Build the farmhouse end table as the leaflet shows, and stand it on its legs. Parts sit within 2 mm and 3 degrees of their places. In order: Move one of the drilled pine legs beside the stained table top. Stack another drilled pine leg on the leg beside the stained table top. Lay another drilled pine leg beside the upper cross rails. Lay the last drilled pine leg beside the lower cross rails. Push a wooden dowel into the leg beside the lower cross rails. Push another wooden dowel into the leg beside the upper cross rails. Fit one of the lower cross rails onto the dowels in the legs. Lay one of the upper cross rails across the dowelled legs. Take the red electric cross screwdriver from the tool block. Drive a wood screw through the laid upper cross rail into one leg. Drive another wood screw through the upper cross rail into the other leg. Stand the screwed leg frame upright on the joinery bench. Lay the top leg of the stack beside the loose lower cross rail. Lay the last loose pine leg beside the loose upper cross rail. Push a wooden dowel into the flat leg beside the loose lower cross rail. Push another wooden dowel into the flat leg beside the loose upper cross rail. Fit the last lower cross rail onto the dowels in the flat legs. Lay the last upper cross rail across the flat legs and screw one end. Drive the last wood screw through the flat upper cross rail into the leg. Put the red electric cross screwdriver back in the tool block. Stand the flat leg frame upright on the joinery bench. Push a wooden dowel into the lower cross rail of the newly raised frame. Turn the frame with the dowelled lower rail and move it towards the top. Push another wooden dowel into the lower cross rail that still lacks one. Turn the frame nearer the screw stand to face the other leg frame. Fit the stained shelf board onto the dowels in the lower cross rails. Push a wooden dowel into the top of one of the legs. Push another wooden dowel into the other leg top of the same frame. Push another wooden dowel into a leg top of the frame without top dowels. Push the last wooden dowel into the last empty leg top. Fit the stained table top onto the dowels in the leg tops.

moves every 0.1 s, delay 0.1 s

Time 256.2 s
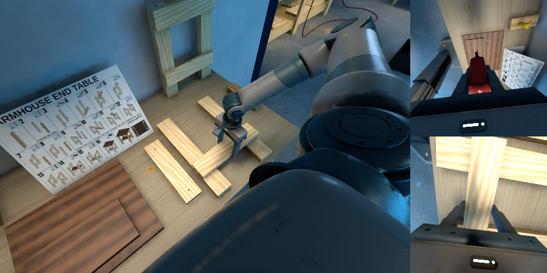C555 R524689364500600500436500577077e592568366 L359577240523595521432500574042e357541146 E458554

hold
R500499499498500502500
R499501499497501503500
R499503499
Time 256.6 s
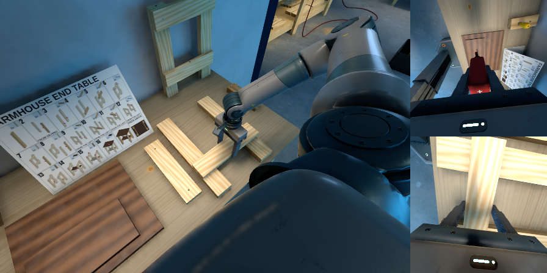C555 R524689364499600499436500577077e592569366 L359577240523595521432500574042e357541146 E458554

R500504500498501503500
R500504499
R500503499
R500502499
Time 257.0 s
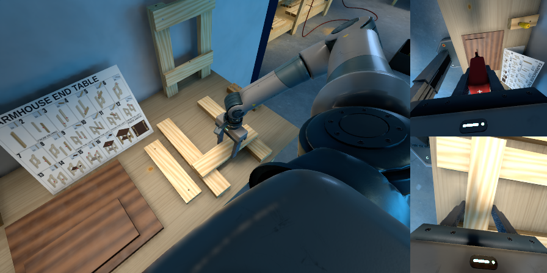C555 R524691364496600497436500577077e592569366 L359577240523595521432500574042e357541146 E458554

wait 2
R500498500
R501495500
R501492500
R500489499
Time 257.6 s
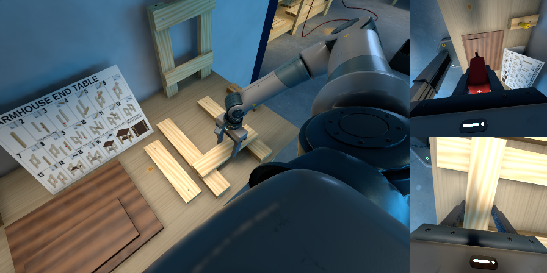C555 R524690365497600497436500577077e592569366 L359577240523595521432500574042e357541146 E458554

R500490499
hold
hold
hold
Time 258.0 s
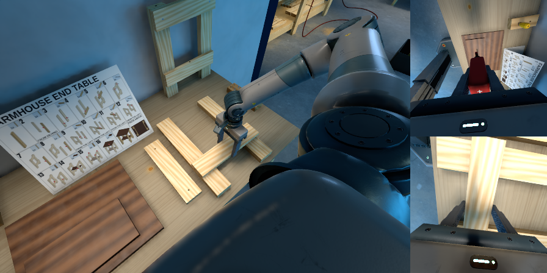C555 R524688365497600498436500577077e593568366 L359577240523595521432500574042e357541146 E458554

hold
R500499499498500503500
R499501499497501504500
R500503499
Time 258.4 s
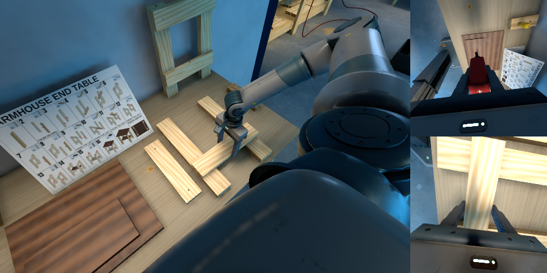C555 R524689365496600497436500577077e593568366 L359577240523595521432500574042e357541146 E458554

R499504499498501503500
R500504499
R500503499499500502500
hold
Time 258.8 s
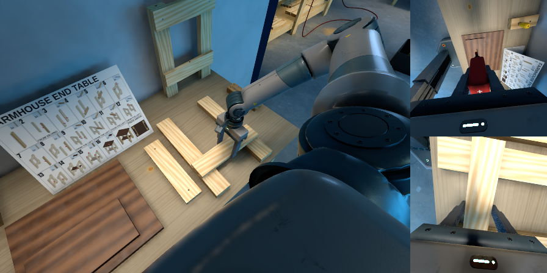C555 R524691365494600495437500577077e593569366 L359577240523595521432500574042e357541146 E458554

R500500499
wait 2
R500497499
R500494499
R500491499
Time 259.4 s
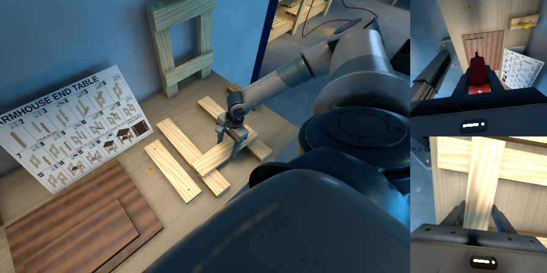C555 R524690365494600495437500577077e593569365 L359577240523595521432500574042e357541146 E458554

R500489499
R500490499
hold
hold
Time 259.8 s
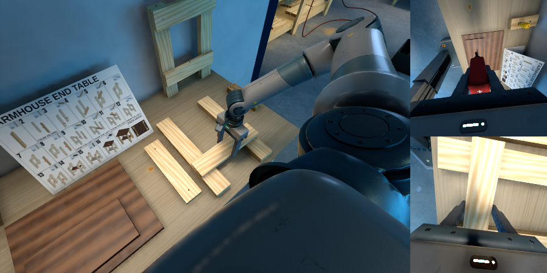C555 R524688365494600495437500577077e594568365 L359577240523595521432500574042e357541146 E458554

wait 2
R501498498
R502499498498501502500
R503500498
R503502498498500502500
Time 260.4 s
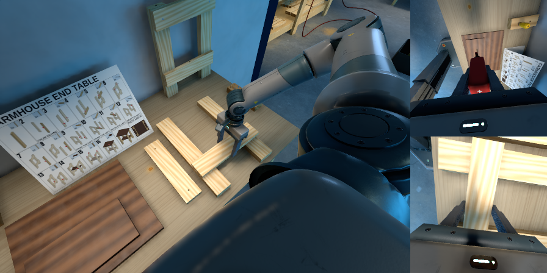C555 R524688365494600495437500578077e595568365 L359577240523595521432500574042e357541146 E458554

R503503498e499498501
R502503498
R501503499
R501503499
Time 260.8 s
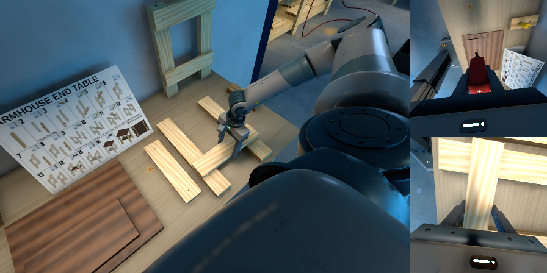C555 R524690364492599494437500578077e595567365 L359577240523595521432500574042e357541146 E458554

R501503499
R501503499
hold
hold
hold
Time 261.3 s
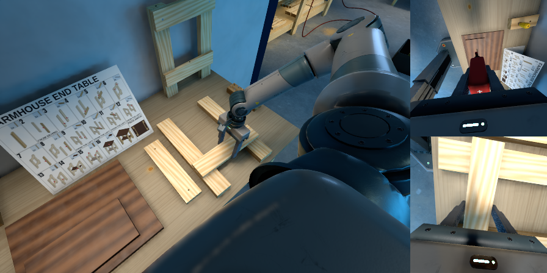C555 R524691365492599493437500578077e594568365 L359577240523595521432500574042e357541147 E458554

R501501499
R501500499500500500500
R501499499
R501499499500499500500
R501499500
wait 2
R501499501
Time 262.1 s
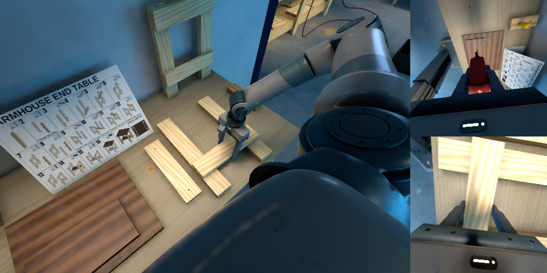C555 R524691365492599493437500577077e594568365 L359577240523595521432500574042e357541146 E458554

R501499500
R500499499501499499500
hold
R501499498501500499500
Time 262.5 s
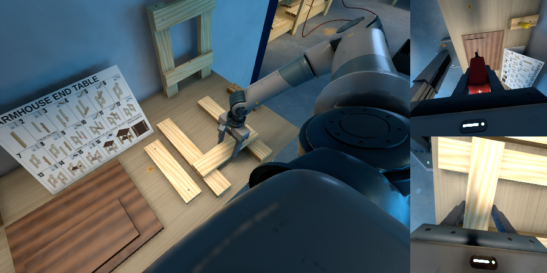C555 R524691365492599493436500577077e594568365 L359577240523595521432500574042e357541146 E458554

hold
R502499499
R502499500
hold
R501499500
hold
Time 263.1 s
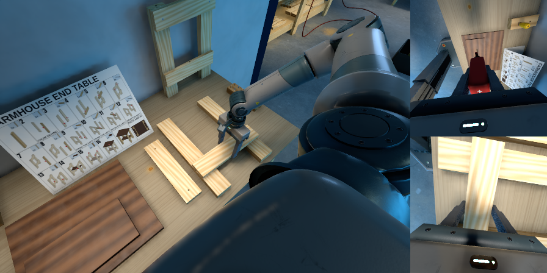C555 R524691365492599493437500577076e594568365 L359577240523595521432500574042e357541146 E458554

R501500499
R501501499
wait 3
R501501499500500499516
hold
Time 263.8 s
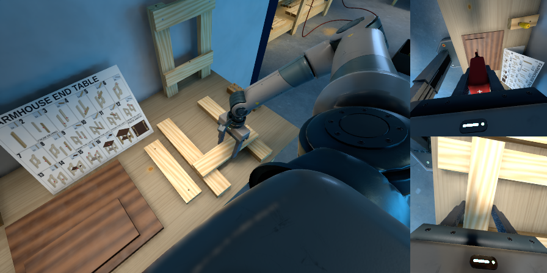C555 R525691365492599493437500577088e594568365 L359577240523595521432500574042e357541146 E458554

hold
hold
R500496500
R500491500500500501500
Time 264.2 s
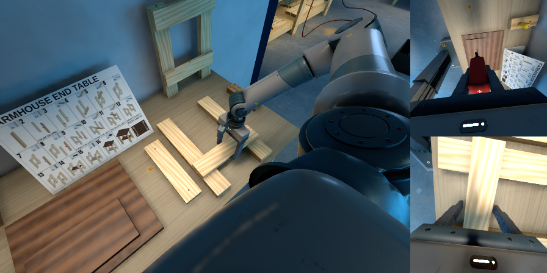C555 R525691365492599493437501577093e594568365 L359577240523595521432500574042e357541146 E458554

R501483500
R502476500
R507475504500500501460
R514480511501500500460
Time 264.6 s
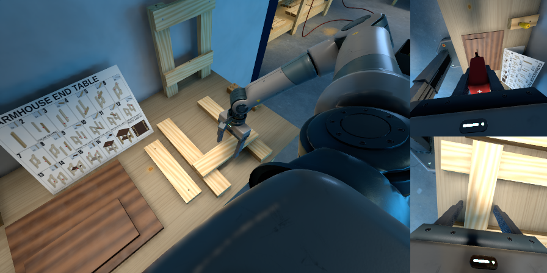C555 R525686365491599493437500577081e597566364 L359577240523595521432500574042e357541146 E458554

R525488520502500499460
R536494529503500497460
R546498536503500496460
R551499540504500495500
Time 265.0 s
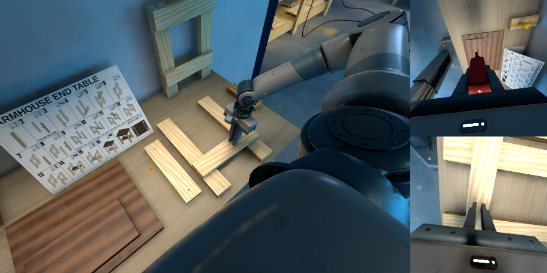C555 R534683373493600495437499577000e603563360 L359577240523595521432500574042e357541146 E458554

R549500537504500495500
R540502531503500496500
R529507522502500497500
R517513513
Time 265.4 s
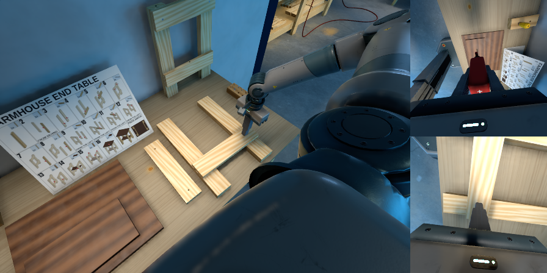C555 R547683383498600498437500577000e608561357 L359577240523595521432500574042e357541146 E458554

R509516506
R503516502501500499500
R501515500
R500514499e489503508
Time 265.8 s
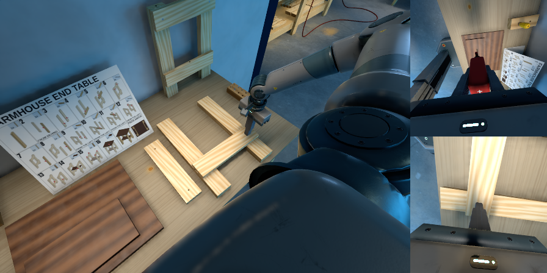C555 R549688385499600499437500577000e606563358 L359577240523595521432500574042e357541147 E458554

R500514499e490504507
R500515499
R500514499
R501514499
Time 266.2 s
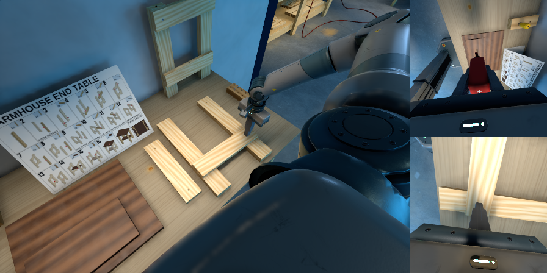C554 R549689386499600500437500577000e605562361 L359577240523595521432500574042e357541148 E458554

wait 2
R501508499
R500501499
R500490498
R497480496
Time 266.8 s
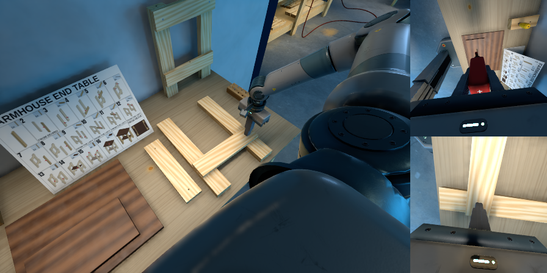C555 R549688386499600499437500577000e605562360 L359577240523595521432500574042e357541147 E458554

R491477491
R482480483
R469489472
R457495464
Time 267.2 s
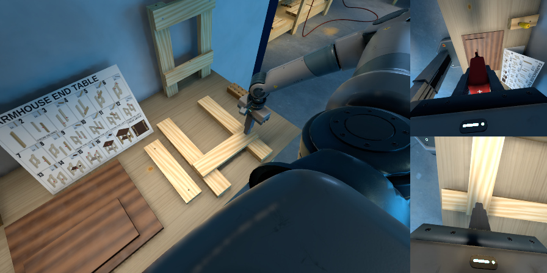C555 R546683382499600499437500577000e606561358 L359576240523595521432500574042e357540147 E458554

R446498456e469511520
R439499450e460514524
R436499446e451516527
R434499444
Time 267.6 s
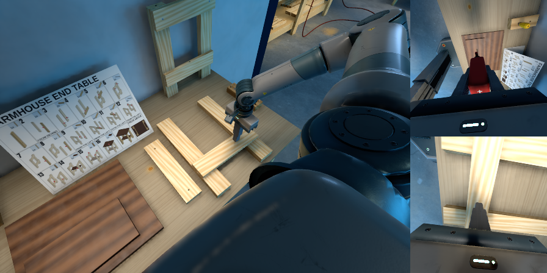C555 R529683369499600499437500577000e596565365 L359577240523595521432500574042e357540146 E458554

R436499445
R439499448
R447500455
R457502463e450520513
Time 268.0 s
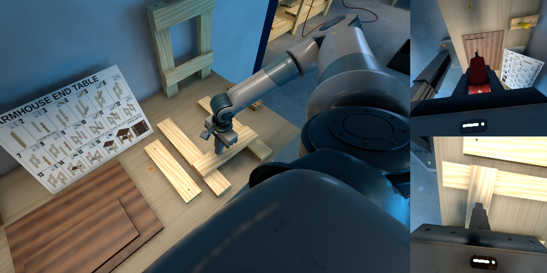C555 R510682353500600500437500577000e579572372 L359577240523595521432500574042e357540147 E458554

R472508475e463516508
R484514485e474514504
R493517493e485512501
R498518497e490510500
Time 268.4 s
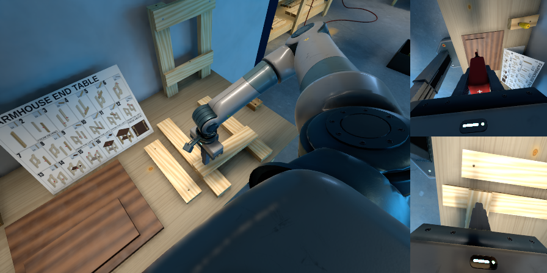C555 R501685345500600499437500577000e569577374 L359577240523595521432500574042e358540146 E458554

R500516499
R501515500
R501513500
R501514500
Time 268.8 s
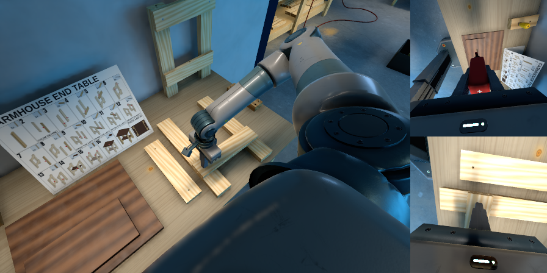C555 R500689345499600499437500577000e567578374 L359577240523595521432500574042e357541147 E458554

hold
hold
R502514500
hold
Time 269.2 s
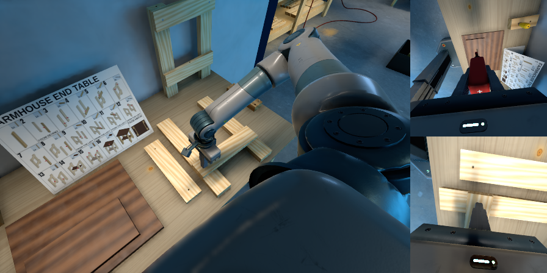C554 R499689345500600500437500577000e567579375 L359577240523595521432500574042e357541148 E458554

hold
R502508500
R502502500
R501491500
R500481500500501501540
R497476500500505501540
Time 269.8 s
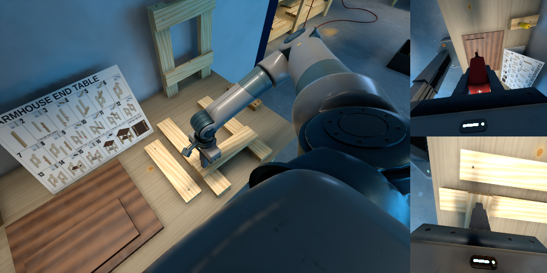C555 R500688344500600499437500577000e568578374 L359577240523595521432500574042e357540147 E458554

R493478499500510501540
R487486499500517500540
R481493501500524500540e483504503
R475496502500531500525e478508503
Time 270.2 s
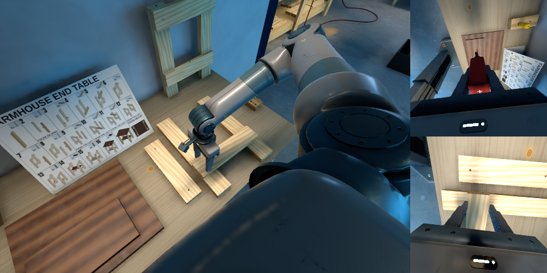C555 R497682344499600500446500584089e567577374 L359577240523595521432500574042e357541147 E458554

R471497502500536500500e476510503
R468496501500539501500e473511502
R468496500500541501500
R467495500501541501500
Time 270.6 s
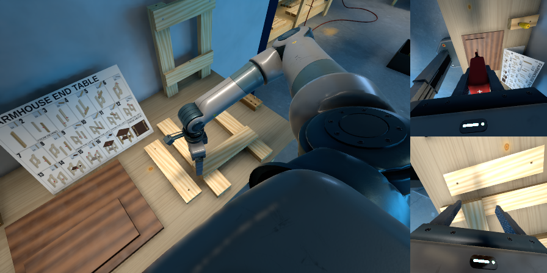C555 R488681345499600500481500598103e560580375 L359577240523595521432500574042e358540146 E458554

R467496501500541500500
R467496501500541500500
R467496501500541500500
R467496501501541500500e471512499
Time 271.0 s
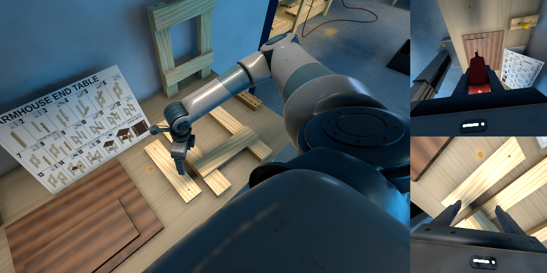C555 R478680345499600500525500597103e552584375 L359577240523595521432500574042e358541146 E458554

R469496501501540500500e472511498
R472497500500537501500e475509498
R476497501500532501500
R482498501500524501500
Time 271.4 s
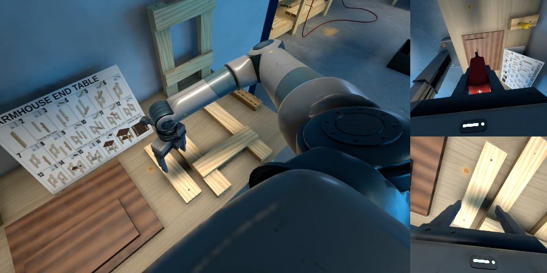C555 R468679345500600501562500578103e544587374 L359577240523595521432500574042e358541146 E458554

R487498501500516500500
R494498500500509500500
hold
R500499500
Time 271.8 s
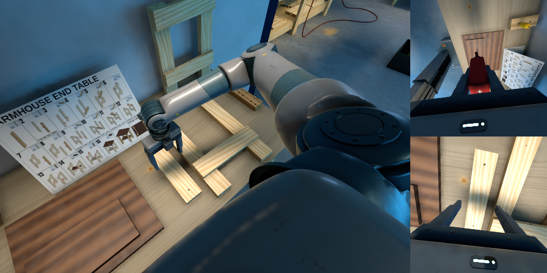C555 R464679346500600500576500566103e541588374 L359577240523595521432500574042e358540146 E458554

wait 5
R502500500
hold
hold
R502504500
R502509499
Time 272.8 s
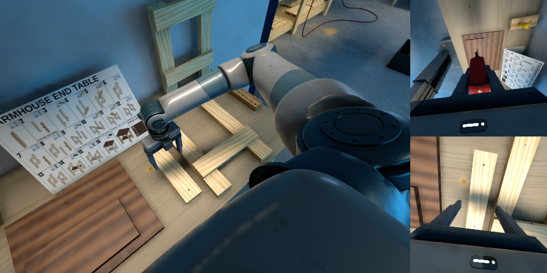C555 R464679346500600501576500565103e541589374 L359577240523595521432500574042e358540146 E458554

R502520499
R502529498
R502534498
R502535499
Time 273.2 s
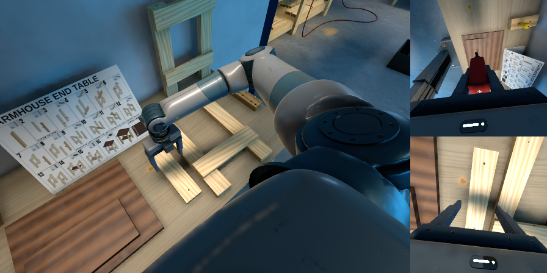C555 R464685345500600500576500565103e540593372 L359577240523595521432500574042e358541146 E458554

R502534499
R502532499
R502527499
R501520500
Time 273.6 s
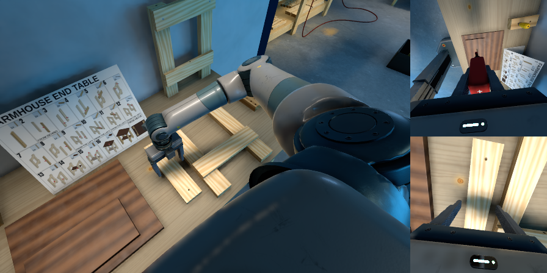C555 R464696345500600500576500565103e540598370 L359577240523595521432500574042e358541146 E458554

R501512500
R501506500
hold
R501500500500500500460
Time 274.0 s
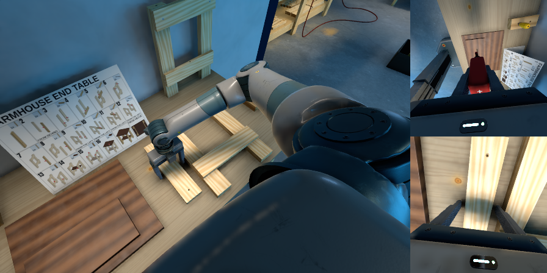C555 R464700345500600500576500565103e539600369 L359577240523595521432500574042e358540146 E458554

R501499500500500500460
R501499500500500500460
R501499500500500500490
R501499500500500500490
R501499500500500500490
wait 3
